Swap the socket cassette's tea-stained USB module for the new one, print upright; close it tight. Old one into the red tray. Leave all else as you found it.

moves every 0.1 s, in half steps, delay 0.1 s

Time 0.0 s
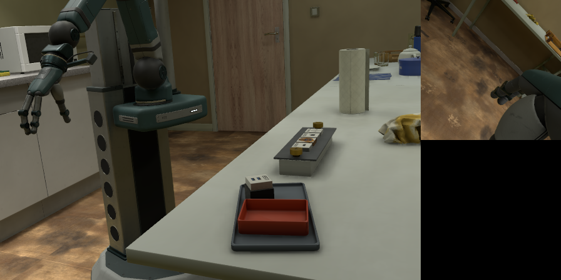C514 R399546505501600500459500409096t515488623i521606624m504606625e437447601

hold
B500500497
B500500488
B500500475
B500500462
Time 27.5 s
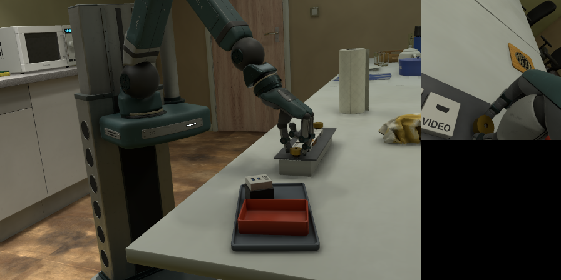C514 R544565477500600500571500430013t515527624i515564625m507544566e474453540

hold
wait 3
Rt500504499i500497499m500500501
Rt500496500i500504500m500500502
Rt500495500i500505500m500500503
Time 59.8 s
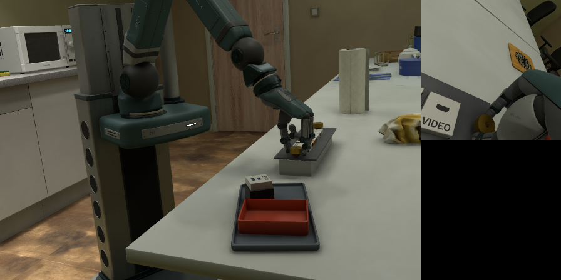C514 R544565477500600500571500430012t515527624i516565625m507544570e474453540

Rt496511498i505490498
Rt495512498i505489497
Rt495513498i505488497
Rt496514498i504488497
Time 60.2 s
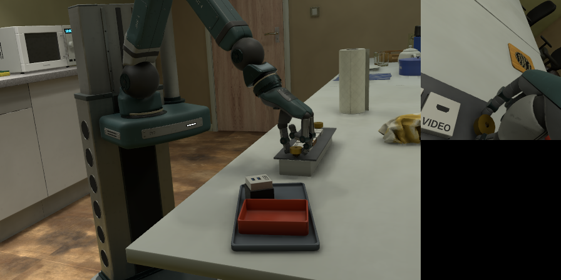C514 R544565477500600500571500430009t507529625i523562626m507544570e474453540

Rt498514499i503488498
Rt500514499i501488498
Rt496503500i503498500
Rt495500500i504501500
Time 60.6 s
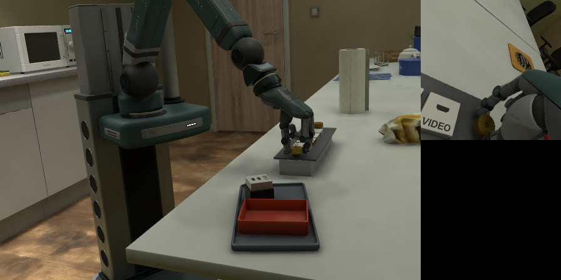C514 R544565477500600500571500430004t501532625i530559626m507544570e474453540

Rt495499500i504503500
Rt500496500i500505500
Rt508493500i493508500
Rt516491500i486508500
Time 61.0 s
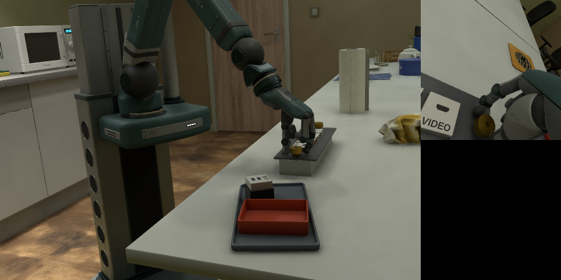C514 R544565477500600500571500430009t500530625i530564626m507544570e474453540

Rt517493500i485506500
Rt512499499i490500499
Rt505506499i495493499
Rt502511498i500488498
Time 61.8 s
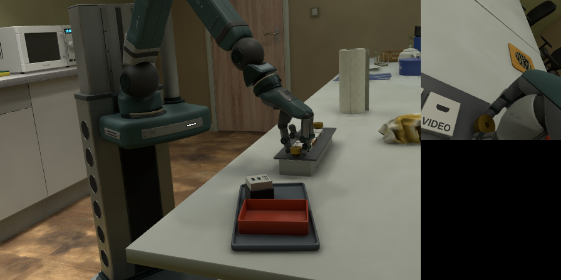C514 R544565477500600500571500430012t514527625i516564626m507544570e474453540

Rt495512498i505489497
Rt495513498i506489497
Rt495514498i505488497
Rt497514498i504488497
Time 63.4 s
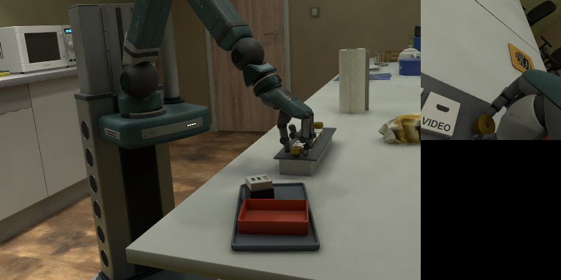C514 R544565477500600500571500430014t516526624i515566625m507544570e474453540

Rt498510498
Rt497510498i502490498
Rt496511498i503490497
Rt495511498i505489497
Rt495513498i506489497
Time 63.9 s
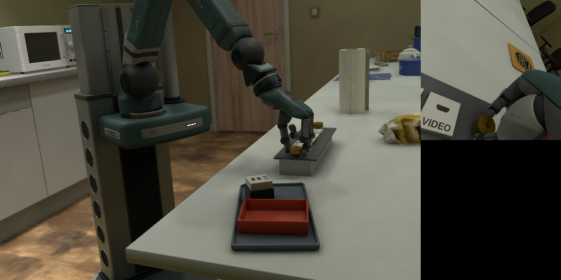C514 R544565477500600500571500430012t514527625i517564626m507544570e474453540

Rt495514498i505488497
Rt497514498i504488497
Rt498514499i502487498
Rt500514499
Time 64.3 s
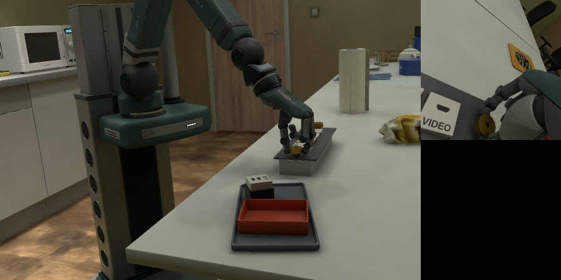C514 R544565477500600500571500430007t505530625i526561626m507544570e474453540

Rt496503500i504498500
Rt495500499i505502499
Rt496498499
Rt501495500i498506500
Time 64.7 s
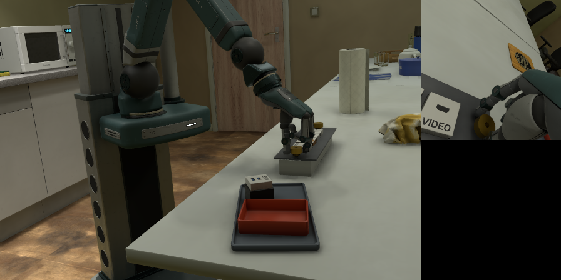C514 R544565477500600500571500430004t499532625i531559626m507544570e474453540

Rt509491500i491508500
Rt516491500i485508500
Rt516494500i485505500
Rt511501500i491499500
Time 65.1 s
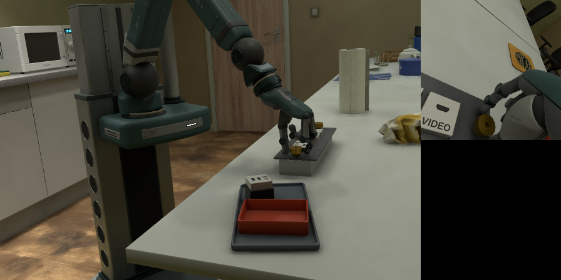C514 R544565477500600500571500430016t509524625i521568626m507544570e474453540

Rt505508499i497492499
Rt502512498i501488498
Rt498511498i501489498
Rt497510498
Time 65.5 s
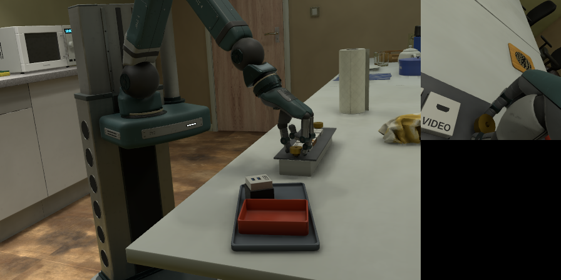C514 R544565477500600500571500430013t517527625i515565626m507544570e474453540

Rt496510498i502490498
Rt496511498i505490498
Rt495512498i506489497
Rt495513498i506488497
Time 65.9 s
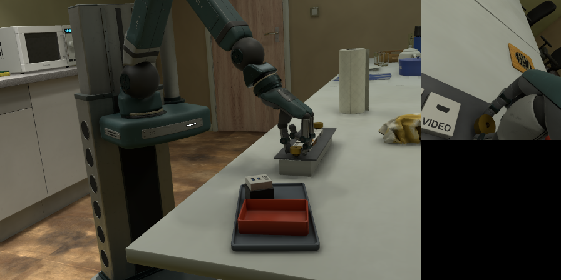C514 R544565477500600500571500430012t511527625i520564626m507544570e474453540

Rt496514498i505488497
Rt497514498i503487497
Rt499514498
Rt496504500i503497500
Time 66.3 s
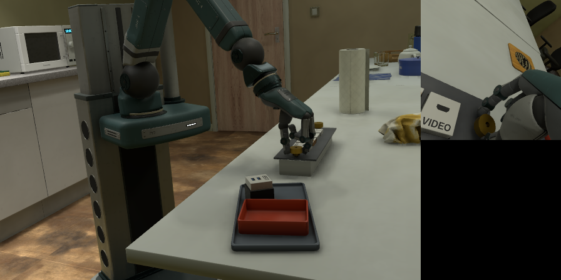C514 R544565477500600500571500430004t502532624i528559626m507544570e474453540

Rt495501500i504501500
Rt495499500i504502500
Rt499497500i501504500
Rt506493500i494507500
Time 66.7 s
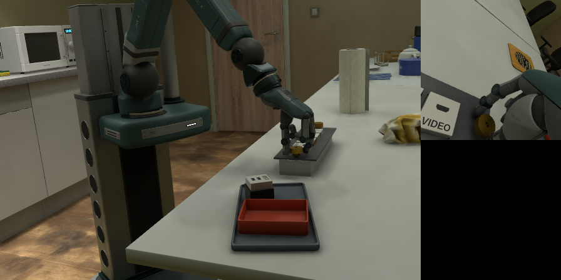C514 R544565477500600500571500430006t498531625i532561626m507544570e474453540

Rt514491500i487508500
Rt517493500i484507500
Rt513497500i489502500
Rt507504499i495495499
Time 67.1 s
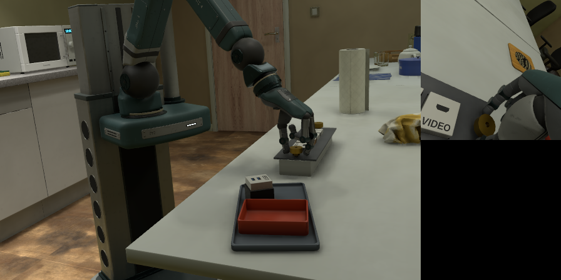C514 R544565477500600500571500430018t514524625i516569626m507544570e474453540

Rt502510498i499489498
Rt501512498i501488498
Rt498511498i501490498
Rt497510498i503490498
Rt496511498i504490498
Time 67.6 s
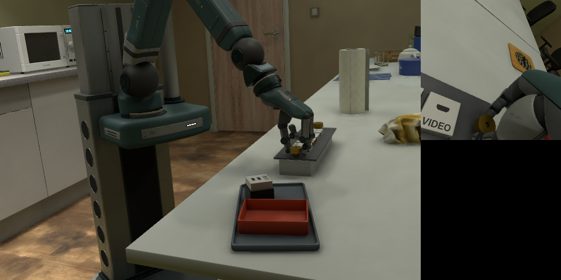C514 R544565477500600500571500430012t515527625i515565626m507544570e474453540

Rt495512498i505489497
Rt494513498i505489497
Rt495514498i505488497
Rt497514498i504487497
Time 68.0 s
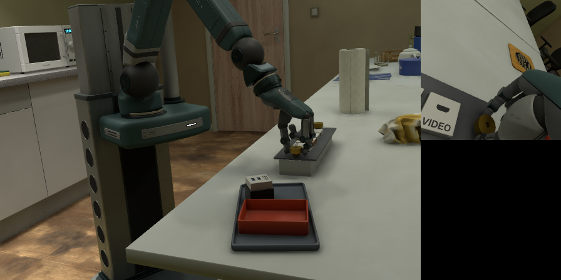C514 R544565477500600500571500430010t508528625i522563626m507544570e474453540

Rt499514498
Ri500488497
Rt496502500i504499500
Rt495499500i505502500
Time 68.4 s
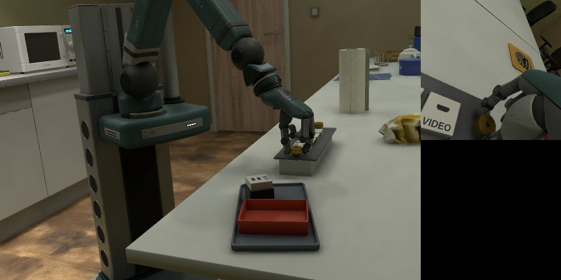C514 R544565477500600500571500430003t501533625i530558626m507544570e474453540

Rt496498500i503504500
Rt502494500i497507500
Rt511492500i489508500
Rt517492500i484507500
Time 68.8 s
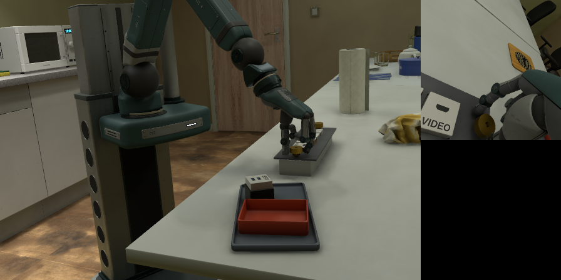C514 R544565477500600500571500430009t500529625i530564626m507544570e474453540

Rt515496500i486503500
Rt509502499i492498499
Rt503508499i498491499
Rt501512498i501488498
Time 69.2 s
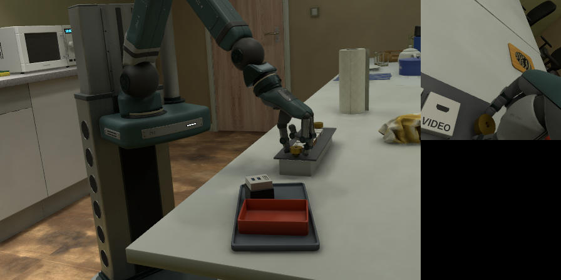C514 R544565477500600500571500430016t516525625i515567625m507544570e474453540

Rt498511498i501489498
Ri502490498
Rt496510498i503490498
Rt496511498i505489498
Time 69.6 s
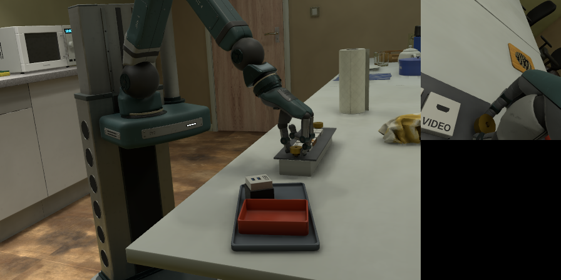C514 R544565477500600500571500430012t514527625i516565626m507544570e474453540

Rt495512498i506489497
Rt495514498i506488497
Rt496514498i504488497
Rt498515498i503488497
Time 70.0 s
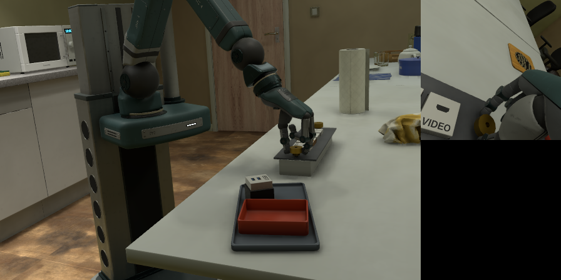C514 R544565477500600500571500430008t506530625i525562626m507544570e474453540

Ri501488497
Rt496503500i503498500
Rt495500500i504501500
Rt496498500i504503500
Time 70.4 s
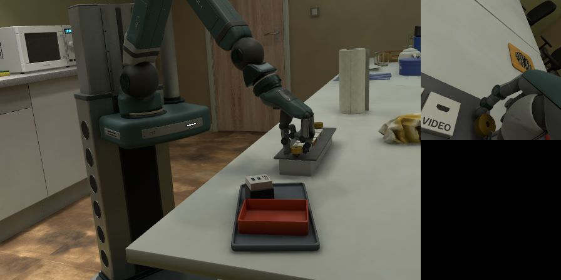C514 R544565477500600500571500430004t500532625i530559626m507544570e474453540

Rt500496500i500505500
Rt508492500i492508500
Rt515491500i485508500
Rt517493500i485506500
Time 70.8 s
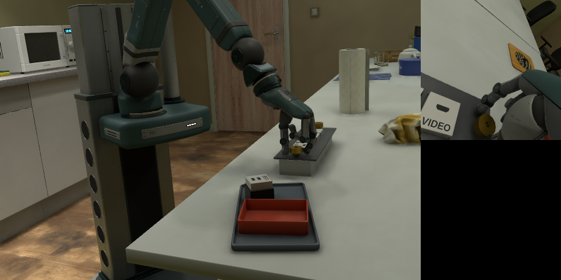C514 R544565477500600500571500430016t508525625i522568626m507544570e474453540

Rt512499500i490500500
Rt505506499i496494499
Rt502512498i500488498
Rt498512498i501488498
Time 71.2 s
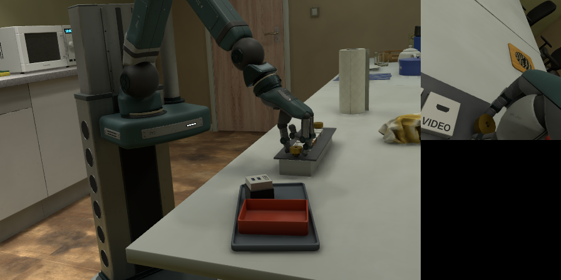C514 R544565477500600500571500430013t517527625i515565625m507544570e474453540

hold
Rt497510498i503490498
Rt496511497i504490497
Rt495512498i506489497
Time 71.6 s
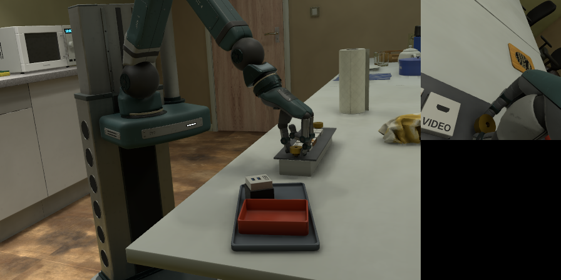C514 R544565477500600500571500430012t514527625i517565626m507544570e474453540

Rt495513498i506488497
Rt496514498i505488497
Rt497514498i503488497
Rt499514498i501488497
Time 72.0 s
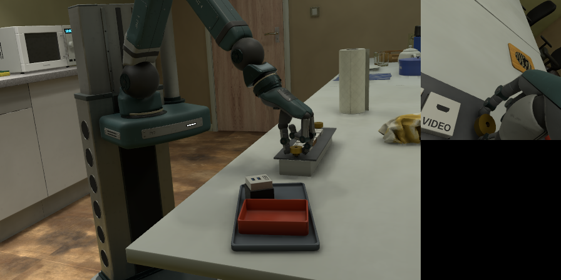C514 R544565477500600500571500430007t505530625i526561626m507544570e474453540

Rt496504500i503497500
Rt496501500i504500500
Rt495499500i505502500
Rt498498500i502503500
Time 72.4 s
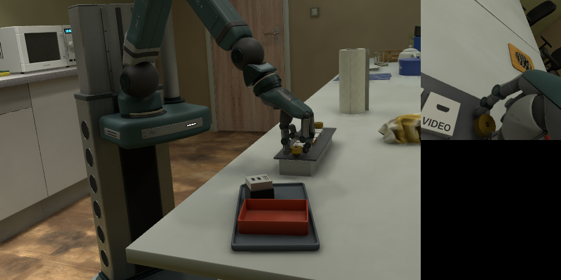C514 R544565477500600500571500430005t499532625i531560626m507544570e474453540

Rt504494500i495507500
Rt512492500i487508500
Rt517492500i484507500
Rt514496500i488503500
